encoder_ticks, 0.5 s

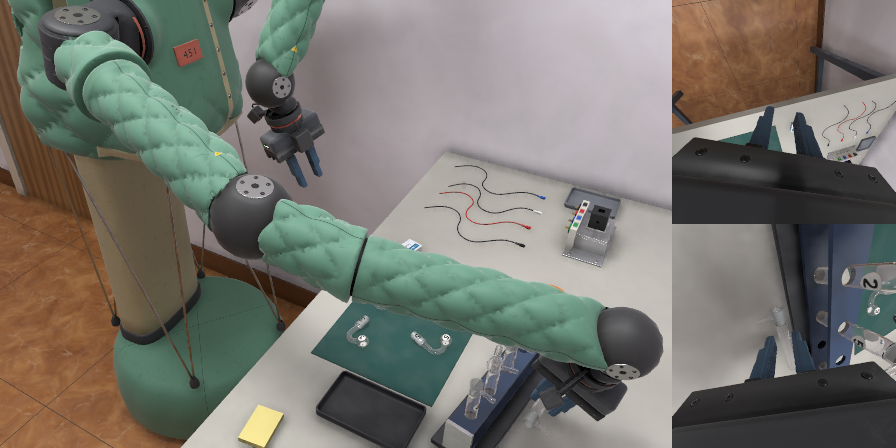R joints 80 27 -88 38 -78 96 115, 1002 -353 38, -30 21 -93, -92 21 34, 22. L joints 138 -8 -128 129 101 -47 91, 470 -112 159, 25 17 -95, 41 87 26, 28. Torso joints 630. Camera 987 -1033 804, -36 73 -59, 90 44 -1
2964,2353,1045,2481,1156,3144,3360,22,3613,1954,594,3520,3198,1517,3086,28,630

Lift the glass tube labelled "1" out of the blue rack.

2950,2359,1045,2495,1155,3130,3366,22,3613,1954,594,3520,3198,1517,3086,28,630
